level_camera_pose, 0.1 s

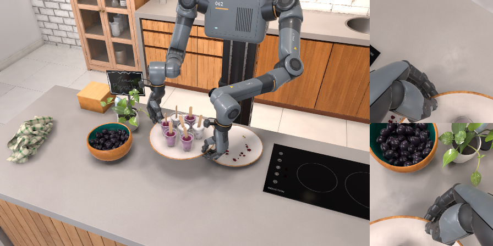R -133 853 1052, 33 69 -64, -49 70 51, 0, tips 17 47 121, 25 61 125, 6 62 124, -14 60 121. L 53 853 865, -63 69 35, -50 -71 50, 0, tips 17 -48 120, 25 -63 124, 6 -64 124, -14 -63 121. Camera 1031, -2 64 77, 100 3 0
R467713513533569436451570551000t500500500i500500500m500500500r500500500 L513713466437569535450429550000t500500500i500500500m500500500r500500500

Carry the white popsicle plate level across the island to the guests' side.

R463708502540569440445571545000t505523487i498480492m500491496r501493497 L513708462433569528445429544000t504479488i498520492m500510496r500505498
